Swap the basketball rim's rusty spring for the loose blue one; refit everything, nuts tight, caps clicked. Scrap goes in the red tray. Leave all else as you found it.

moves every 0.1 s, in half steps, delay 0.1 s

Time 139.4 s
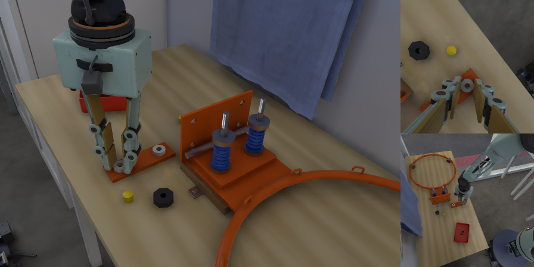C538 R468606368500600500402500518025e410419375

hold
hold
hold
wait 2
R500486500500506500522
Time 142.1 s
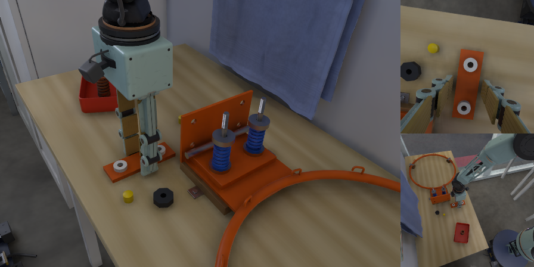C538 R476608374500600500440500580058e414424380

hold
hold
hold
hold
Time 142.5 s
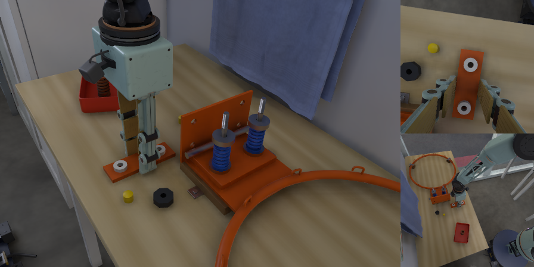C538 R476608374500600500440500580043e414424380

hold
R500500500500500500493
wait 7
R500484500
R500464500500500500504
R500448500
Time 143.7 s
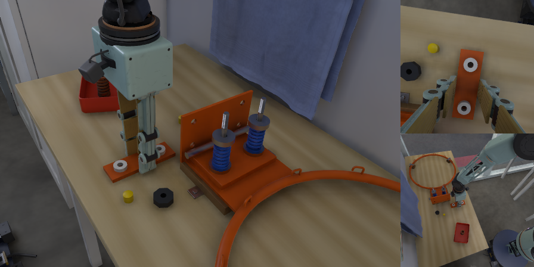C538 R476608374500600500440500580043e413423380

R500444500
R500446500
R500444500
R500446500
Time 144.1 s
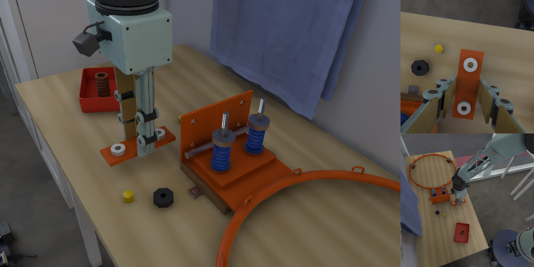C538 R476596374500600500440500580043e407416381

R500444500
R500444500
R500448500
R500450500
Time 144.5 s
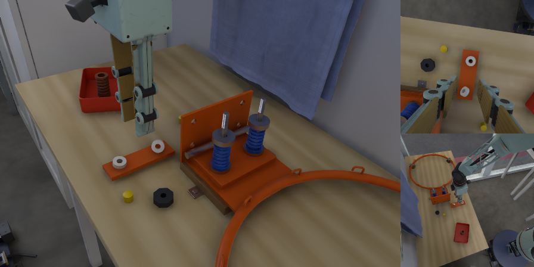C538 R476584374501600500440501580037e401408381

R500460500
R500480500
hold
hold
